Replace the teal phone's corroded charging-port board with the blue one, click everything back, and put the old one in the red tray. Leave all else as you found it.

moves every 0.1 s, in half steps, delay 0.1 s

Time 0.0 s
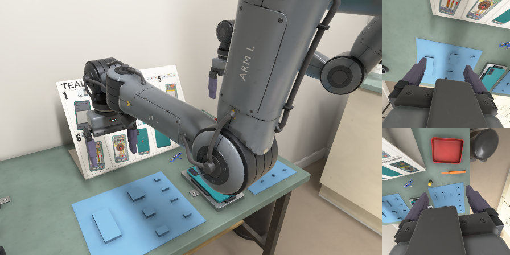C528 R531585473500600500582500557094e599544415 L452599392500600500582500557094e516551328

hold
B503504500
B510514500
B520526501
B528536501
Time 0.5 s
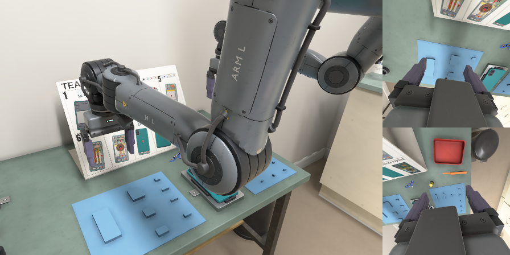C528 R527585473500600500582500557094e596544415 L448600392500600500582500557094e513551328

B532541501
B532542501
B528537501
B521528500
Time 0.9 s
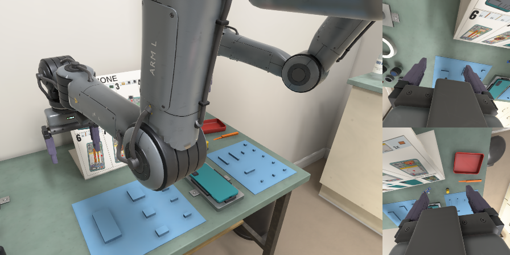C528 R500585474500600500582500558094e569544416 L422599393500600500582500557094e486551329

B512516500
hold
hold
hold
